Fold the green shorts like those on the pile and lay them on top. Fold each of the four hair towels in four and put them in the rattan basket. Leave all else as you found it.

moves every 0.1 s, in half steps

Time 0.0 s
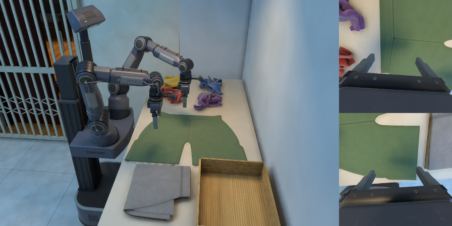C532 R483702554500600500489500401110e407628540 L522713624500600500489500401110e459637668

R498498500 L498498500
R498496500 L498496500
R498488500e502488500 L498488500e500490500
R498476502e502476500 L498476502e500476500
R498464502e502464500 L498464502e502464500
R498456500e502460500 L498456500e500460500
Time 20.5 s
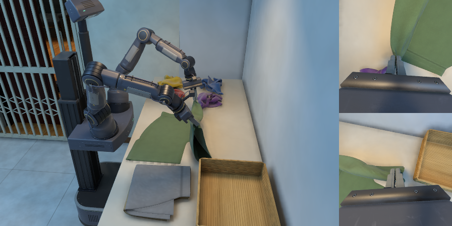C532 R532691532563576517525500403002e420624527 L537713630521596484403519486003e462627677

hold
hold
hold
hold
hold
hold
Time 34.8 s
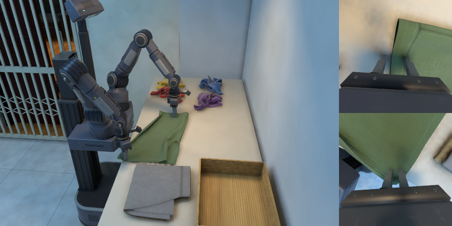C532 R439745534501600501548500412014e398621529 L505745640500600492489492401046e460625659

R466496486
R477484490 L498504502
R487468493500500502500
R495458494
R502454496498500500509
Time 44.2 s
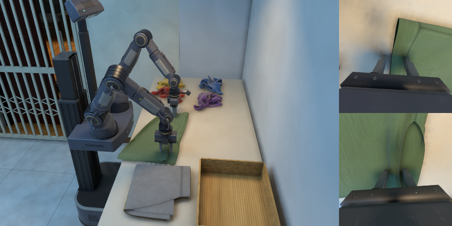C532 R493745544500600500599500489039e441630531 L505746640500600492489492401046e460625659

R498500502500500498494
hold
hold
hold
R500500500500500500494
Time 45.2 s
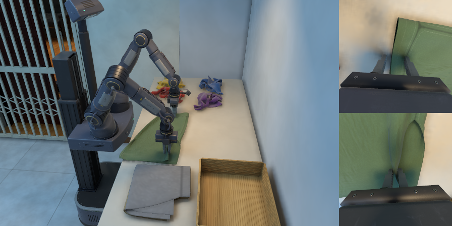C532 R494745544500600500599501489013e441630531 L505746640500600492489492401046e460625659

R506500501500500500495
R506500501
R504500502498500498495
R504500500
R506500499500500500500
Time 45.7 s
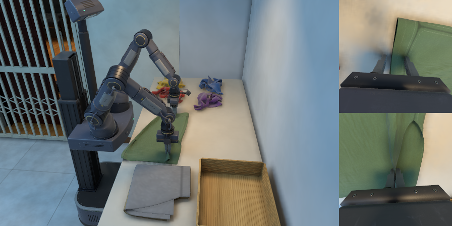C532 R496745544500600500599500489003e442631532 L505745640500600492489492401046e460625659

R508500499
R506500499
hold
hold
hold
R506494499
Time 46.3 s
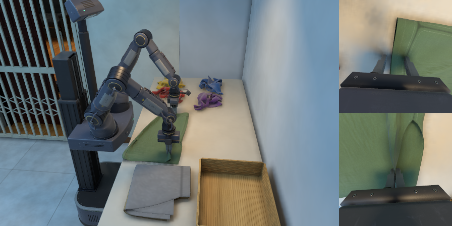C532 R497745544499600500599501489003e443631531 L505745640500600492489492401046e460625659

R512488499
R516484500
R516486500
R520490500
R522496498
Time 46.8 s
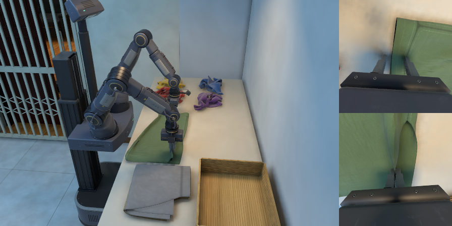C532 R502742544499600500599501489003e444632531 L505745640500600492489492401046e460625659

R524500497
R524500499
R526500499
R524500499
R514500498
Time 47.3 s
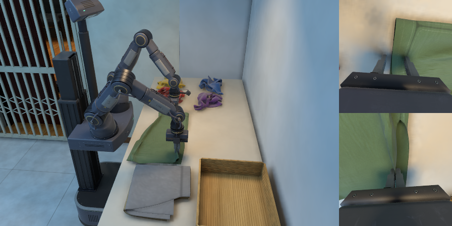C532 R508743543499600500599501489003e448635531 L505746640500600492489492401046e460625659

R504498500
hold
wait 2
R504502500
R510504499500500498525
hold
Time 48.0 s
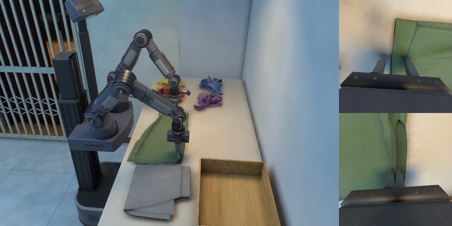C532 R510743543500600500599500489003e449635531 L505746640500600492490492401046e460625659

hold
R500498500
hold
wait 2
R500498502
R504496502
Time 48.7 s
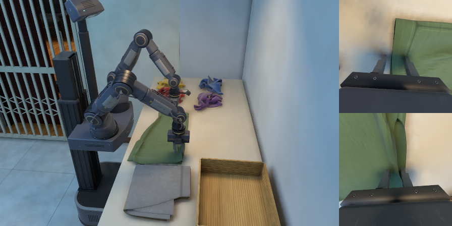C532 R510743543500600500599500489028e449636531 L505745640500600492489492401046e460625659

R506494501
R504492500
R502474498
R502456496
R502444496
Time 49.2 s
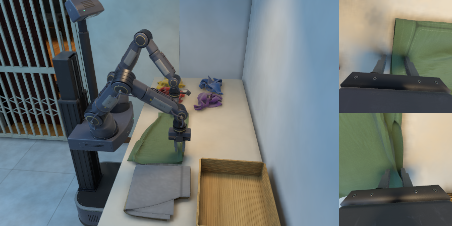C532 R511738542501600500599500489028e448634532 L505745640500600492489492401046e460625659

R497444490500500502504
R479442474500504502500
R461440454500506500508
R450438445500508500500
R449438441500508500511
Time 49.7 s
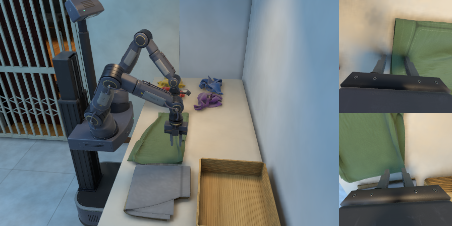C532 R505723534500600501599500486036e436628531 L505745640500600492489492401046e460625659

R449440443498508500500
R449438443498508500504
R450440445500508500500
R449438441500508500504
R449438441500508502500
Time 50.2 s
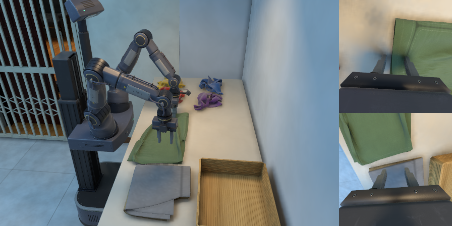C532 R492708519501600500598499479047e420621532 L505745640500600492490492401046e460625659

R452438445500508502503
R451438443500510500500
R454442447500508500500
R468462467
R487486489
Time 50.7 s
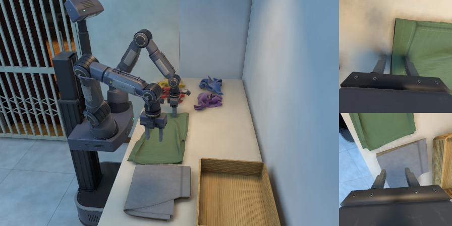C532 R481694506500600501596500473050e410619534 L505745640500600492490492401046e460625659

R498498500
hold
L498504502500500500493
hold
hold
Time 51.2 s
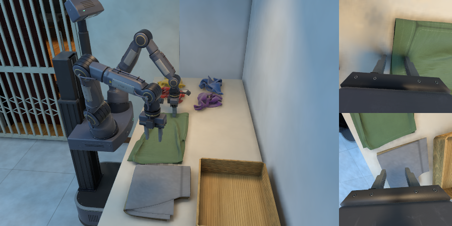C532 R481694505500600500596500473050e410619534 L505746640500600491490491401044e460625660

hold
L496504502502500500493
hold
L498504500502500500492
L498504498
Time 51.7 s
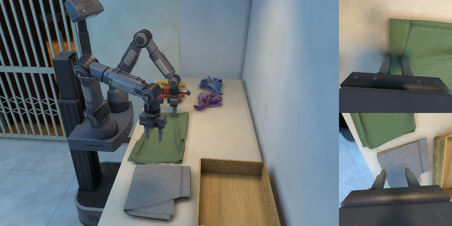C532 R481694505500600500596500473050e410619534 L505745639500600491490491401027e460625659

L498506496502500502492
L495506494
L495506494502502500491
L495506494
L497506492500500500493
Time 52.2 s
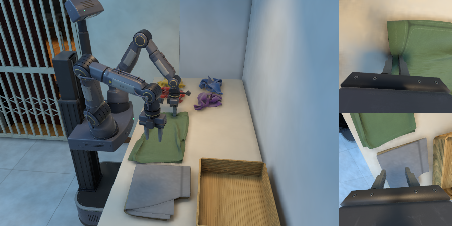C532 R481694505500600500596500473050e410619534 L505745638500600492489492401012e459625658

L497506492
L495506492500500500494
L495506492500502500494
L495506492500502500494
L497506492
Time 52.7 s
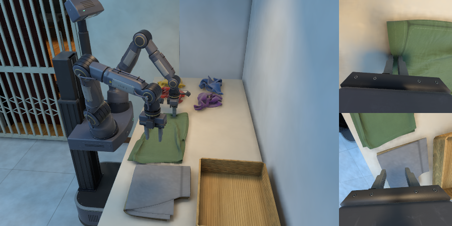C532 R481694505500600500596500473050e410619534 L505745636500600492489492401011e459625657

L497506492
hold
hold
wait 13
L497496508
L498488516
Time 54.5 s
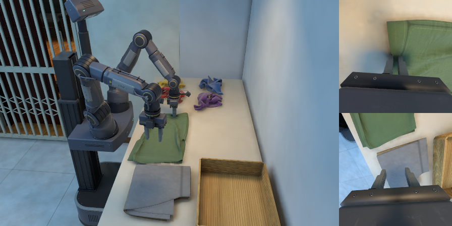C532 R481694505500600500596500473050e410619534 L505745636500600492489492401011e459625657

L498482520
L498476520502500500500
L500470516
R498498502 L502466514
L501464512
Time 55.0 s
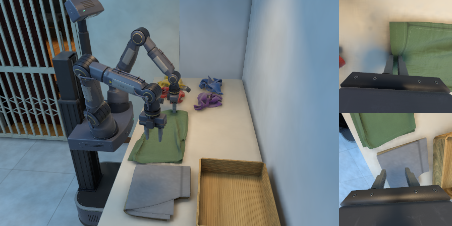C532 R481694505500600500596500473050e410619534 L505739640500600493489493401011e455622661

L499460510
L498450498504500500500
L497440488508500501500
L496432480510500501500
L496434478510500499500
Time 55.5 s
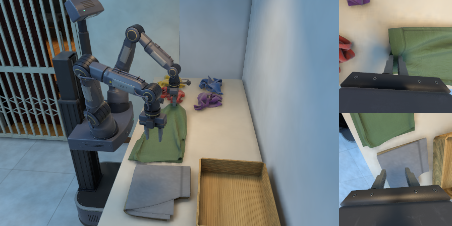C532 R481694505500600500596500473050e410619534 L505725638499600497489497401011e447618662

L495436470510500499500
L494438462508500499500
L493440458506500499500
L495440454508500499500
L494442446510500499500e484500464
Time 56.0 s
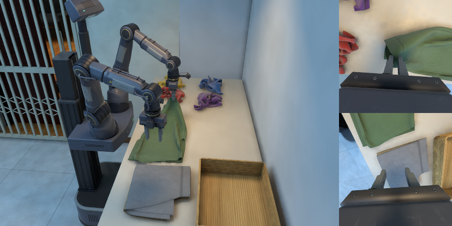C532 R481694505500600500596500473050e410619534 L504709628501600505489505401011e441616658

L491450441510500499500e487504453
L491452437510500499500e491506453
L491454441512500499500
L494470462
L496488486
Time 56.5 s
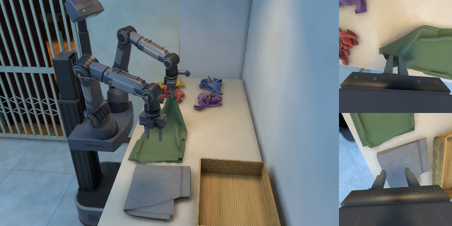C532 R481694505500600500596500473050e410618534 L502698614502599514489514402011e439617647

L498498502
hold
hold
B500499500
B500493500
